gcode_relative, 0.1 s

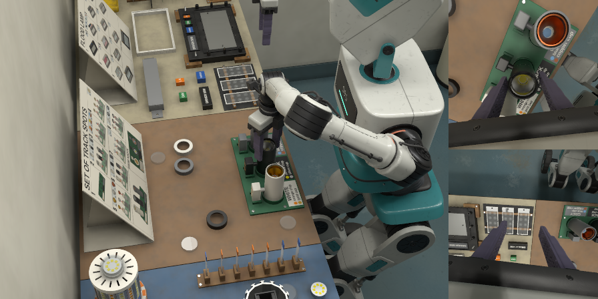R 310 -370 267, 0 0 -100, 0 100 0, 66. L 340 -31 103, 0 0 -100, -77 -63 0, 64. Base. Camera 571 1162 1422, -6 -67 -74, -100 9 0

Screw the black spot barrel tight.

T2 G91 G1 X-0.1 Y0.3 Z0.2 A-0.1 B0.0 C12.1 S63.9
